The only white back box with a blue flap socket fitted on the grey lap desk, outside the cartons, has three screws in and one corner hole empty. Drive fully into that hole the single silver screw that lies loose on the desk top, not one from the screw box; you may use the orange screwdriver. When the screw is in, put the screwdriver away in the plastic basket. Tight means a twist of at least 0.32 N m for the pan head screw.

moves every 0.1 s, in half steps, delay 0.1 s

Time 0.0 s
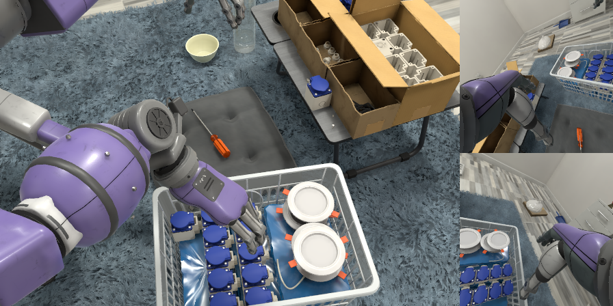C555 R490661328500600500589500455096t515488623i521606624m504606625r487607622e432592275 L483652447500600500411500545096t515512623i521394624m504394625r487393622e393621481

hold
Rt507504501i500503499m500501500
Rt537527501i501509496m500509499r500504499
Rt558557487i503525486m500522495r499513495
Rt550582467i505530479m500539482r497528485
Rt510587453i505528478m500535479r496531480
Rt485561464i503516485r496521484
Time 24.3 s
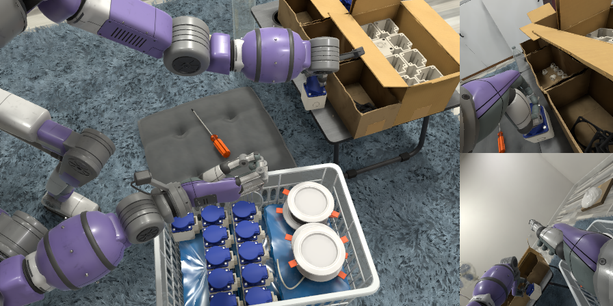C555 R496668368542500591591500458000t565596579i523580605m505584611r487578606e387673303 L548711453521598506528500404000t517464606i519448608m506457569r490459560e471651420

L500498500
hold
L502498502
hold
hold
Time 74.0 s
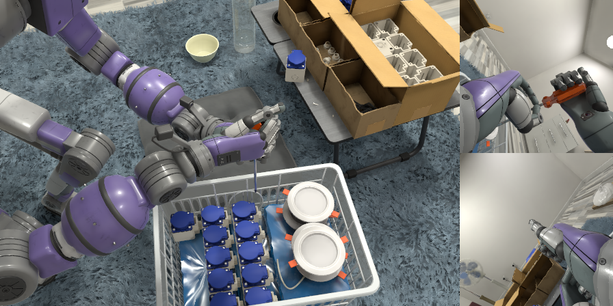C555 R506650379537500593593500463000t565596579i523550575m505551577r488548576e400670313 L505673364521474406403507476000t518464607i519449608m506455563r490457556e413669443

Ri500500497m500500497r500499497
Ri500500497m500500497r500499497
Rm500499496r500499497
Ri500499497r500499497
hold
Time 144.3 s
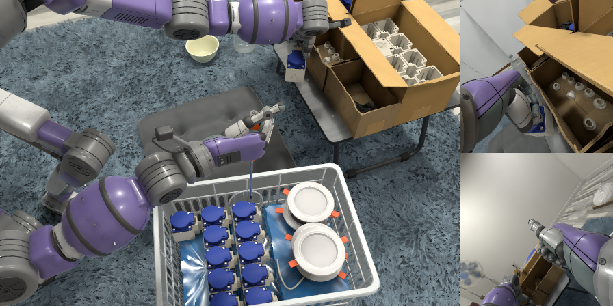C555 R506650379537500593593500463000t566595579i522543569m505543569r488540567e400671313 L541710478506600498519497402000t518462606i519445608m507457571r490460563e470644438

L500502500
hold
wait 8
L498500500
hold
hold
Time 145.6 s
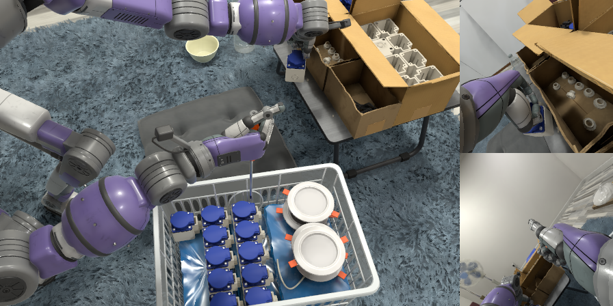C555 R506650379537500593593500463000t566595579i522543569m505543569r488540567e400671313 L541710478506600498519497402000t518462606i519445608m507457571r490460563e470644439

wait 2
L502500500500502502500
L502500500499504504500
hold
L502500500500504502500
hold
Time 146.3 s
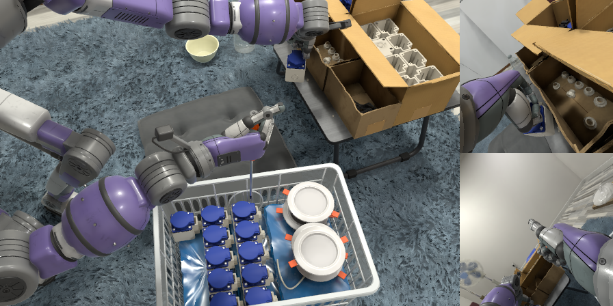C555 R506650379537500593593500463000t566595579i522543569m505543569r488540567e400671313 L541710478504600498517497401000t518462606i519445608m507457571r490460563e471643438

hold
hold
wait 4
L498500500
hold
hold
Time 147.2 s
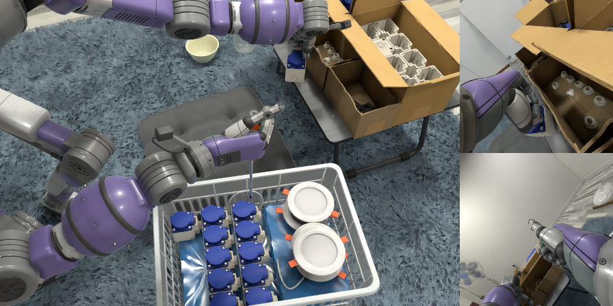C555 R506650379537500593593500463000t566595579i522543569m505543569r488540567e400671313 L541710478503600498516497401000t518462606i519445608m507457571r490460563e471644438

hold
hold
L502500500
L502500500498498500500
L500500500498496498500
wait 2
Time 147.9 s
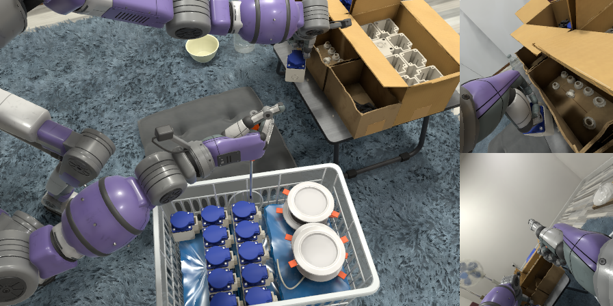C555 R506650379537500593593500463000t566595579i522543569m505543569r488540567e400671313 L541710478505600497518496402000t518462606i519445608m507457571r490460563e471643438

hold
hold
L500500498
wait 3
L500500500500502500500
L500500502498504502500
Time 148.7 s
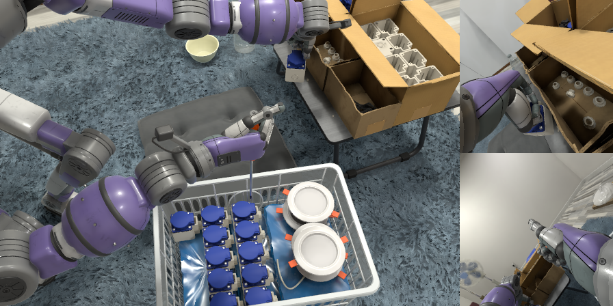C555 R506650379537500593593500463000t566595579i522543569m505543569r488540567e400671313 L541710477504600497517496402000t518462606i519445608m507457571r490460563e471644438

L500500502498506502500
L502498500498504502500
L502500500498502502500
hold
hold
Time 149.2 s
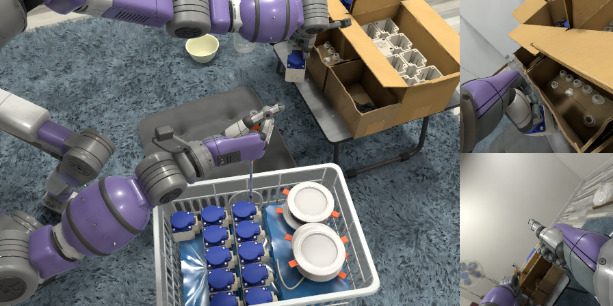C555 R506650379537500593593500463000t566595579i522543569m505543569r488540567e400671313 L541710478503600495514494401000t518462606i519445608m507457571r490460563e471643439

hold
L498500500
hold
hold
hold
L500500500
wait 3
L500502500
hold
hold
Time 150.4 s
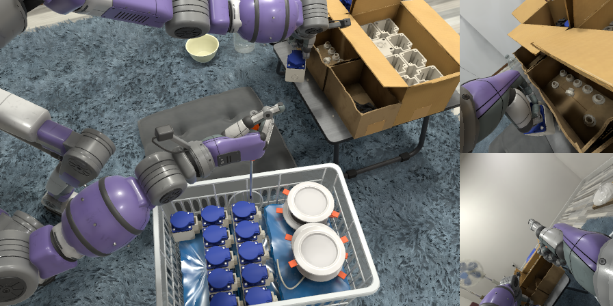C555 R506650379537500593593500463000t566595579i522543569m505543569r488540567e400671313 L541710478503600495514495401000t518462606i519445608m507457571r490460563e471643439

hold
hold
L500502500
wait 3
Lt500499499i500501500
Lt501500500i500501500
